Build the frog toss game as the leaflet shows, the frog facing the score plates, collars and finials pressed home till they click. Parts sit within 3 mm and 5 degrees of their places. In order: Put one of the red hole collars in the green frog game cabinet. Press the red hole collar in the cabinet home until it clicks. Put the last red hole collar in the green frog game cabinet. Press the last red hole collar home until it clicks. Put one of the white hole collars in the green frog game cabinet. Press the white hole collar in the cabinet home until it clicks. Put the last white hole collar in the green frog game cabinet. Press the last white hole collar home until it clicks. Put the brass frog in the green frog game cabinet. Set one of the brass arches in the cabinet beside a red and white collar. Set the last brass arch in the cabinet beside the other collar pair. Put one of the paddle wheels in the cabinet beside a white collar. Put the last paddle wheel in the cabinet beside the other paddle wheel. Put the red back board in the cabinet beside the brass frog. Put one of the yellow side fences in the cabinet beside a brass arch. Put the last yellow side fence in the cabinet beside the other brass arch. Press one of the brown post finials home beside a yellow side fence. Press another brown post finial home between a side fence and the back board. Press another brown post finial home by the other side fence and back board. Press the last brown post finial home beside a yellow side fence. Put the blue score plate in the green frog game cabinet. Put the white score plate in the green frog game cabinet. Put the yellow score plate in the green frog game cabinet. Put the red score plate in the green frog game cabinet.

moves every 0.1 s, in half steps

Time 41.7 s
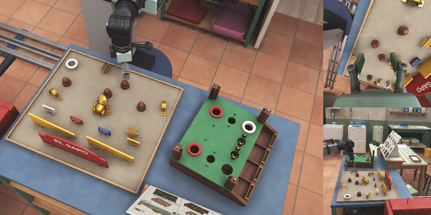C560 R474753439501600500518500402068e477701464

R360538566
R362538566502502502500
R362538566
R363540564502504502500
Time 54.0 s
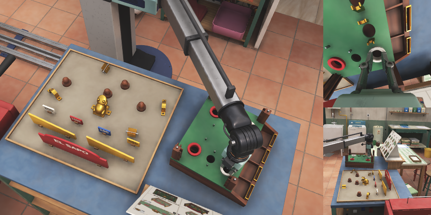C560 R569762344500600500570500428023e561707367

hold
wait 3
R500478500
R498454502
R491416506500502500500
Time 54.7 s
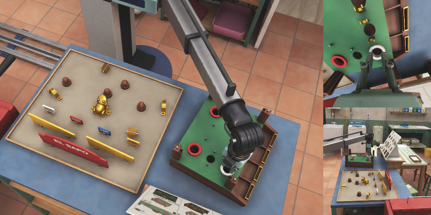C560 R569759344500600500570500428023e561704367

R479388512500506500540
R461374523500512500540
R442372535500518500540
R419392549500524500540
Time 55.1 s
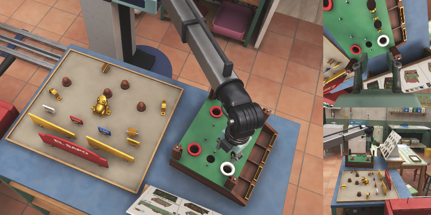C560 R562735348500600500564500423063e556685371

R398416561500530500529
R382448570500534500500
R373472575502536500500
R368496578502536500500
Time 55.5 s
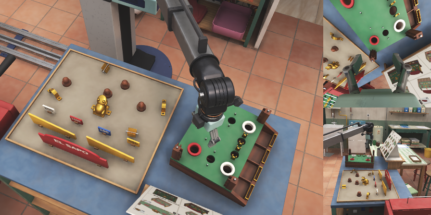C560 R541726360501600500547500412079e538675383

R368512578500538500500
R370526578500538500500
R373534577500538502500
R373542575502536502500
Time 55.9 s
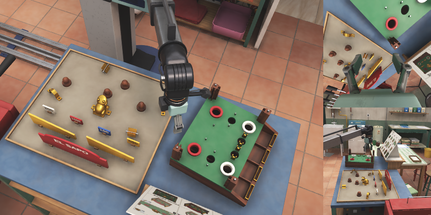C560 R520730372501600500528499404079e517679397

R373546575502536502500
R373550575500536500500
R375552575500536500500
R377554575500536500500
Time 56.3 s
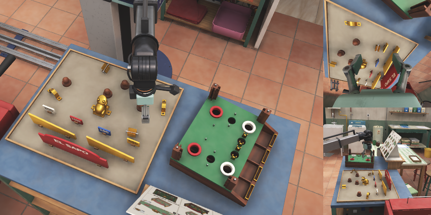C560 R495739387501600500503500400079e497687410

R377554575502536502500
R377554573502536502500
R377554573500536502500
R380556572500534500500
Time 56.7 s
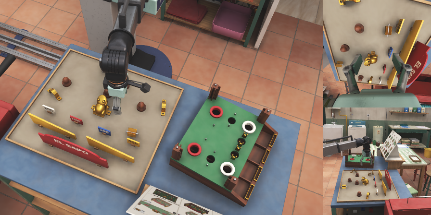C560 R473749400500600500481500402079e478695423

R389554568500532500500
R407548555500526500500
R430540543502522502500
R451530529502514502500
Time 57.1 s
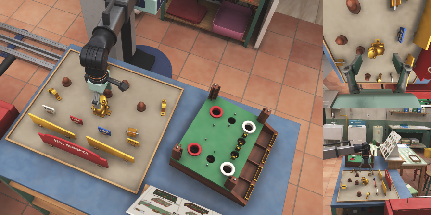C560 R458757409501600500467500406079e463703433

R465524520500510502500
R479520512500506500500
R488514508
R495508503
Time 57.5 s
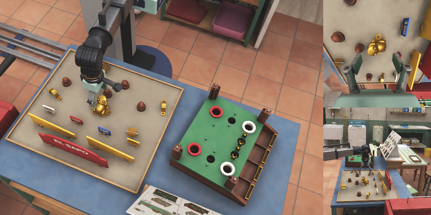C560 R453761411500600500462500408079e459706435

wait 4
R500500500
hold
hold
R500522500
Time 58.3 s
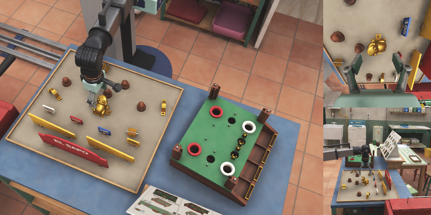C560 R453761411500600500462500408079e459707435

R502544498
R502564498
R502570498
R500566500
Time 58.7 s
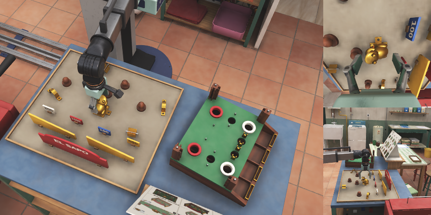C560 R453770411500600500462500408079e459715435

R500556500
R500542500
R500530502
R500516500
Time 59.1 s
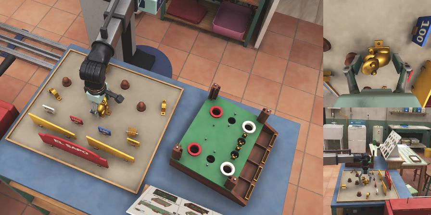C560 R453779411500600500462500408079e459722435

hold
R500502500
R500500500500500500477
hold
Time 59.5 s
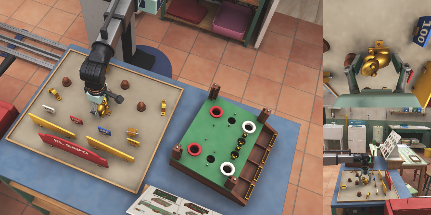C560 R453780411500600500462500408070e459723435

R500500500
hold
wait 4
R502480500
R509456498500504500500
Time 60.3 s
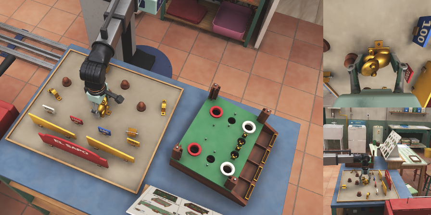C560 R453780411500600500462500408068e459722435

R531424490500514500500
R559402481500528500500
R592404469500542500500
R618418462500554500500
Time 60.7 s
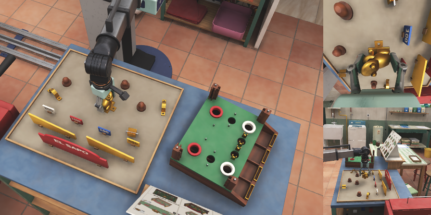C560 R462765408500600500449500414068e467710433

R633438457500562500500
R642452455500566500500
R644462453500568500500
R646470452498570498500
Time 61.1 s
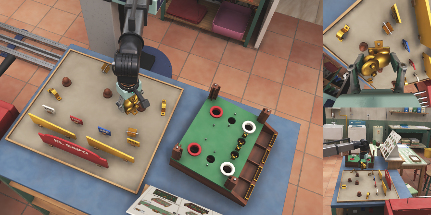C560 R487755401499600500420500440068e488702425

R646474452498570498500
R646478452500570498500
R648482452500570500500
R648486452500572500500
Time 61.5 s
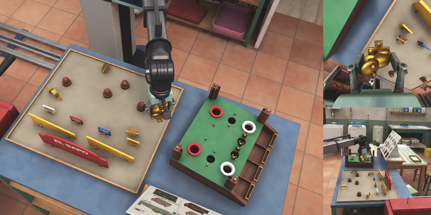C560 R509752393500600500403500474068e510698417

R648488452498572500500
R646492454498570498500
R644498453500568498500
R635506458500564498500
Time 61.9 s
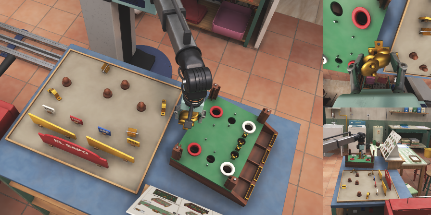C560 R539751384500600500402500522068e533697408

R613514463500554500500
R585520474498542500500
R555522482498528500500
R531524490500516498500
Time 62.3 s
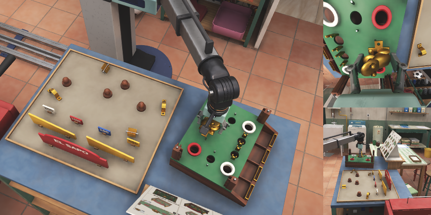C560 R556754379500600500413500548068e549700403

R515522495500508498500
R506516499
R502508500
hold
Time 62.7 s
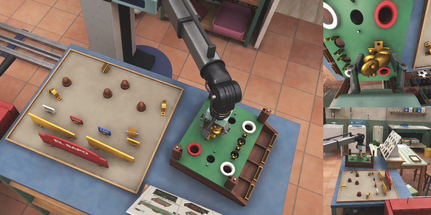C560 R558758378500600500414500552068e550703402

hold
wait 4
R500498500
R500504500
R500508500
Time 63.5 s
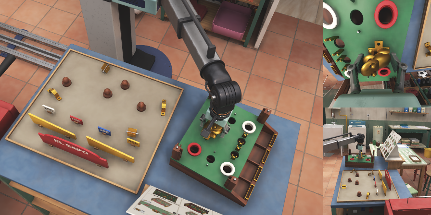C560 R558758378500600500414500552068e550704402

R500510502
R500510502
R500510502
R500510500
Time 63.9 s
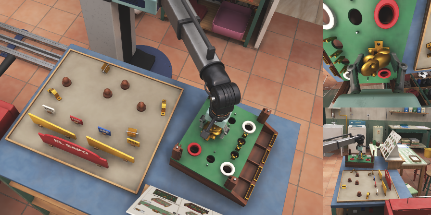C560 R558761378500600500414500552068e550706402

R500510500
R500510500
R500510500
R500508500
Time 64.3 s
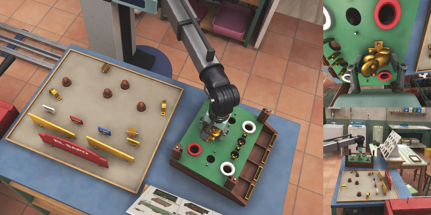C560 R558763378500600500414500551068e550708402

R500498500
hold
hold
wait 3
R500500500500500500517
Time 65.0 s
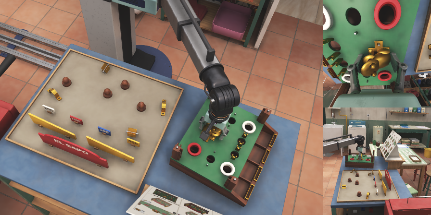C560 R558763378500600500414500551068e550708402

hold
hold
hold
hold
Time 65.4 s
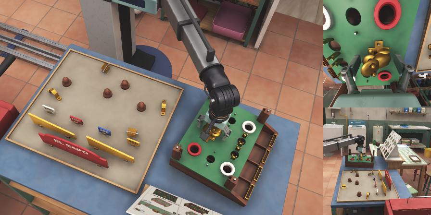C560 R558763378500600500414500551085e550708402

R500484502
R500462502
R498426502
R495394503500498500460
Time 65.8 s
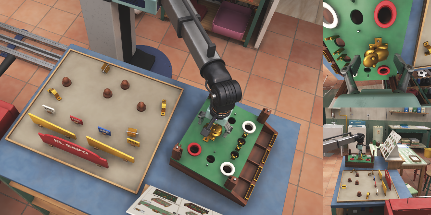C560 R558755378500600500414500551085e550703402

R471394525500490500460
R436418555500480500460
R406466581500470500460
R391506595500466500480
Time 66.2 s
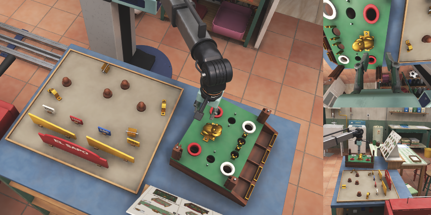C560 R546742388501600500408501540041e542690410

R389540598500464500500
R389556596500464502500
R394566591502466502500
R402572584502470502500
